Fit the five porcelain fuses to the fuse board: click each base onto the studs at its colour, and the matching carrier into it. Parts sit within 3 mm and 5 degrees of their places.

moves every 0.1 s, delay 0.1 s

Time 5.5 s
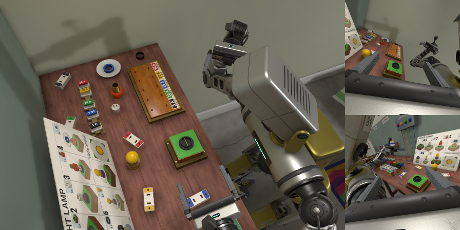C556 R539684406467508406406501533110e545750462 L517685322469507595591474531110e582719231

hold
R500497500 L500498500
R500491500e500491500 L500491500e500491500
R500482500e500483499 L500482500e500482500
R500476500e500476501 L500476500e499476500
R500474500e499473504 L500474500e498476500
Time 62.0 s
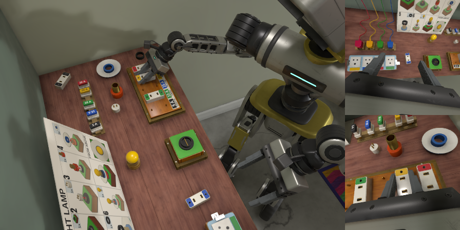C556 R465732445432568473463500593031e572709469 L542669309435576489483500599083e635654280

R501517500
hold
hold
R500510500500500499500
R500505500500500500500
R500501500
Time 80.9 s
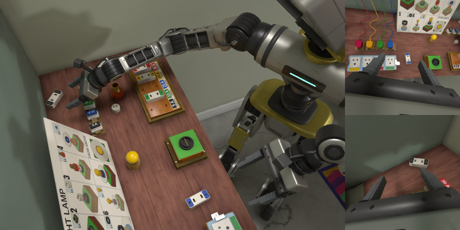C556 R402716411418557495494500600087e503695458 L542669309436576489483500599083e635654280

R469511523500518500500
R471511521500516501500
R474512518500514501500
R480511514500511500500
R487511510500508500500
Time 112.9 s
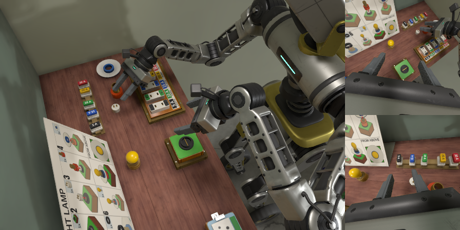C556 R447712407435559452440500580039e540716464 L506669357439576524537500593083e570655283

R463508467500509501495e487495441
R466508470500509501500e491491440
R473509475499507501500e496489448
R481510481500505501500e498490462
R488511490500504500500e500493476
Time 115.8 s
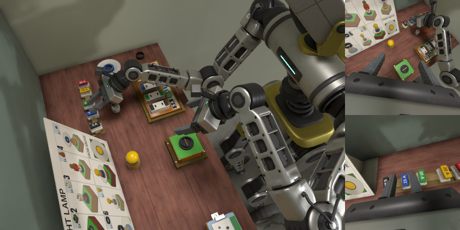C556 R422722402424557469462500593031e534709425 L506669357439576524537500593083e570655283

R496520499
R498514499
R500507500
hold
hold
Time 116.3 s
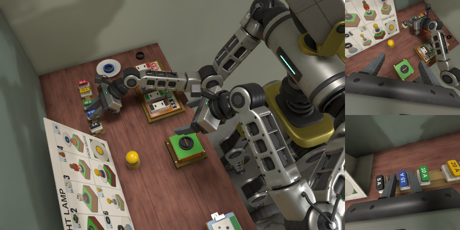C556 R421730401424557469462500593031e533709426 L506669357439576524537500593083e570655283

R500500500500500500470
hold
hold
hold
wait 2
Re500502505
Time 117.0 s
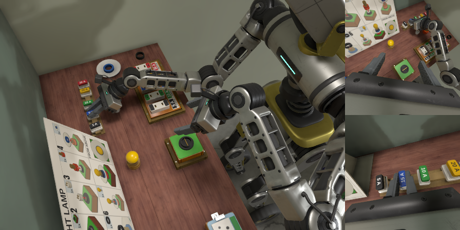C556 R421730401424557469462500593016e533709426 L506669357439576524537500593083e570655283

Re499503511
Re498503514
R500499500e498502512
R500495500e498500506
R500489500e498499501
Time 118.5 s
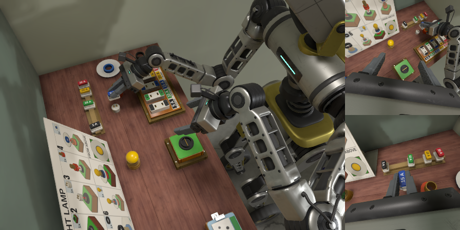C556 R444717415424557469462500593016e548721437 L506669357439576525537500593083e570655283

R543499526e535510507
R542499525e535508509
R538500523e532506511
R532501520e529505511
R524503515e523503511
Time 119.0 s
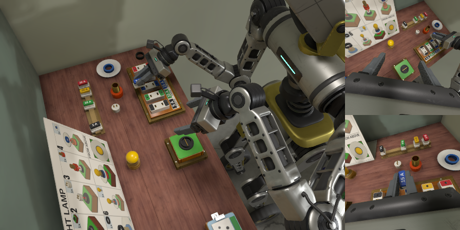C556 R466716429424557469462500593016e567726443 L506669357439576525537500593083e570655283

R516504510e518502514
R507506505e511501510
R502506502e507500504
R500504500
hold
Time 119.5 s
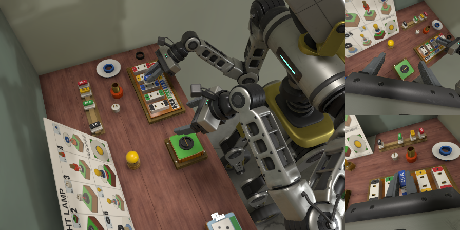C556 R474718434424557469462500593016e575727448 L506669357439576524537500593083e570655283

hold
R501504501
R501507501
R501509501
R500510500
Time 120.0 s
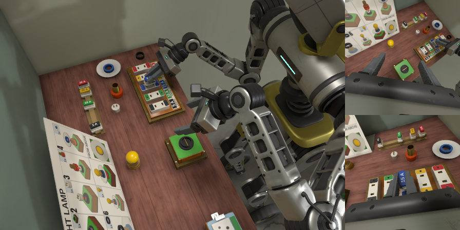C556 R474720434424557469462500593016e577727448 L506669357439576524537500593083e570655283

R500511500
R501513501501500499500
R501514501501500498500
R501515501501500497500
hold
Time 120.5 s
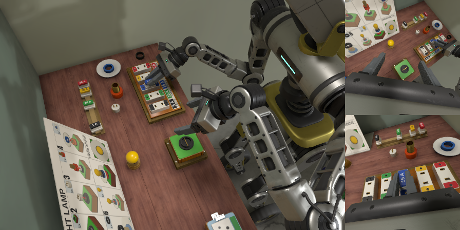C556 R474724434424557469462500593016e579727448 L506669356439576524537500593083e570655283

hold
R501513500
hold
R501512500
R500508500500500498500
R500503500500500500500
R500500500
R500498500
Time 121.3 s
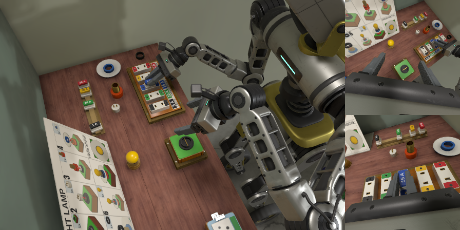C556 R474724434423556469462500593016e580727447 L506669356439576524537500593083e570655283

hold
hold
R500499500
R500500500500500500510e501500504
R500501500500500500509
hold
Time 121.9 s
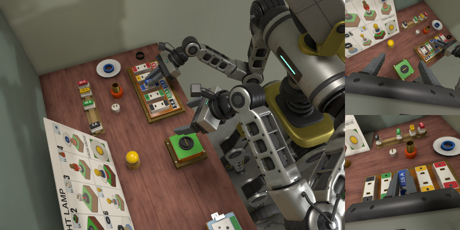C556 R474724434424557469462500593026e579727448 L506669357439576524537500593083e570655283

hold
hold
hold
R500495500
R500490500
R499484500
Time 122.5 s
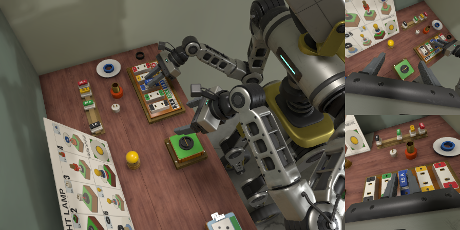C556 R474723434424557469462500593025e579727448 L506669357439576524537500593083e570655283

R496480500e484500494
R487481499e475499492
R475486498e467498489
R463493498500501500500e461495487
R455497497e458491477
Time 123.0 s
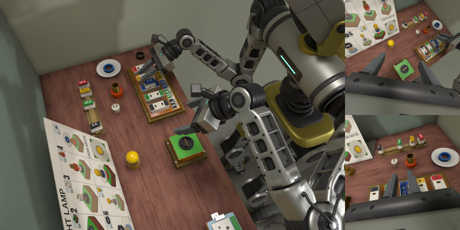C556 R466714433424557469463500593025e568726445 L506669357439576524537500593083e570655283

R451500497500501500500e457486470
R450502496e460484479
R450503496500501500500e463484493
R450503497501502500500e464483501
R450503497
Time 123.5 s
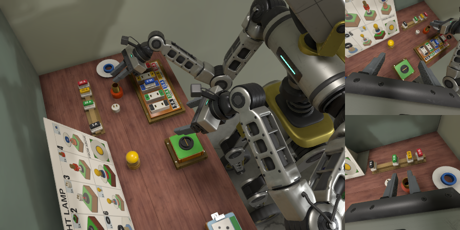C556 R439715431423557470464500593025e545719435 L506669357439576524537500593083e570655283

R452503497
R456504497500501500500
R461504498
R471505499
R481507500500501501500
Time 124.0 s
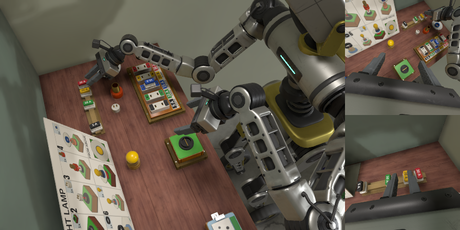C556 R416716429423558472465500594025e527708436 L506669357439576524537500593083e570655283

R491509500
R497508500
R500506500
hold
hold
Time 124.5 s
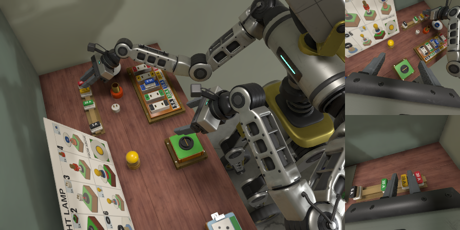C556 R412720429423557472466500594025e524705436 L506669357439576524537500593083e570655283

hold
R498504499
R496510498
R495517498500501500500
R495522498
R497520498
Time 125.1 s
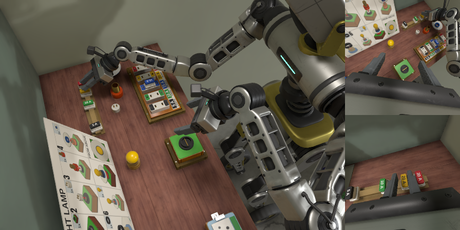C556 R411724428423557473467500594025e524705436 L506669357439576524537500593083e570655283

R498513500
R500507500
hold
hold
R500500500500500500476
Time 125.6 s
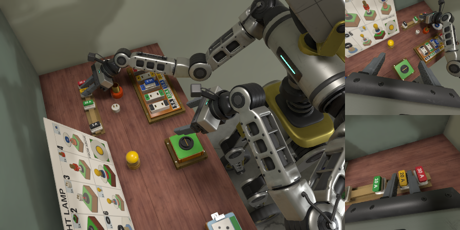C556 R410730428422557473467500594025e524705437 L506669357439576524537500593083e570655283

hold
hold
hold
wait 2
Re499501506
Re500502511
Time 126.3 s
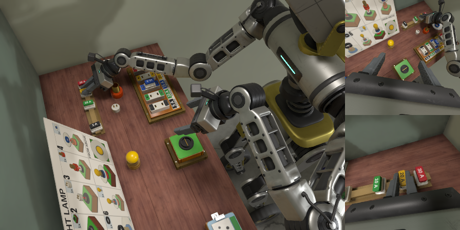C556 R410730428423557473467500594016e524705437 L506669357439576524537500593083e570655283

Re499502513
R499499500
R500494500
R500486500
R500475500
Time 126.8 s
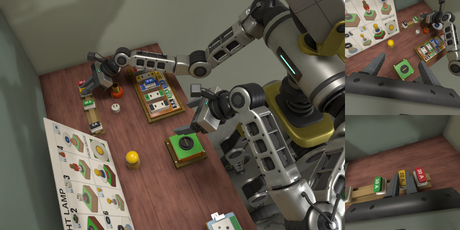C556 R410729428423557473467500594016e524706441 L506669357439576524537500593083e570655283

R502466500
R508463502
R517467505500499500500
R532476509e515514496
R544485513500499500500e524521493
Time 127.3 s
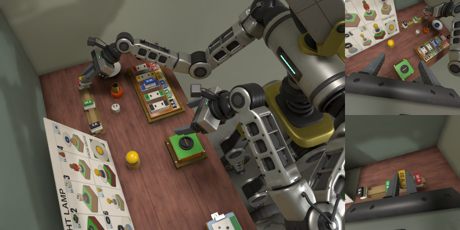C556 R415711429423557472466500594016e524705440 L506669357439576524537500593083e570655283

R550494515500499499500
R552499516
R553501516500498500500
R554501515
R553502516e537518508
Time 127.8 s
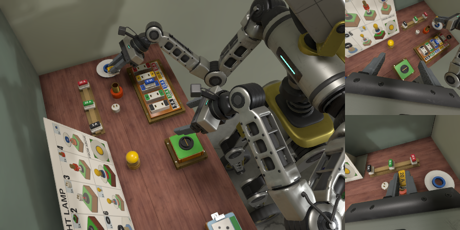C556 R443709438423557471465500594016e540717439 L506669357439576525537500593083e570655283

R551503515500499499500
R547505514500498499500
R539509512e535509506
R526515508500499500500e532507510
R513519504e525505508
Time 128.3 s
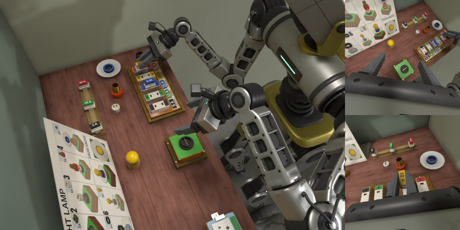C556 R467711446424557470463500593016e560725442 L506669357439576525537500593083e570655283

R504518502e517503506
R501514500e512502506
hold
R500502500
R500500500
